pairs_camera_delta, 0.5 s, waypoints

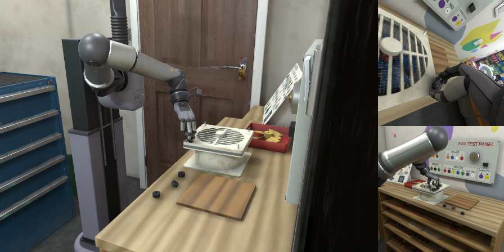R -2 35 980, -1 94 33, 31 32 -90, 24, tips 14 21 104, 19 57 105, 5 58 105, -8 37 47. Base. Camera 463, 0 -94 -33

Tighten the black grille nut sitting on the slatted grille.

position x=-1 y=+0 z=+1 rotation rx=+0.1 ry=-61.7 rz=-21.8 grip=+2 thumb thumb_x=-2 thumb_y=-1 thumb_z=+0 index index_x=+0 index_y=+1 index_z=+0 middle middle_x=+0 middle_y=+1 middle_z=+0 ring ring_x=+0 ring_y=-2 ring_z=+7 | base forward=+0 left=+0 turn_left=+0.0
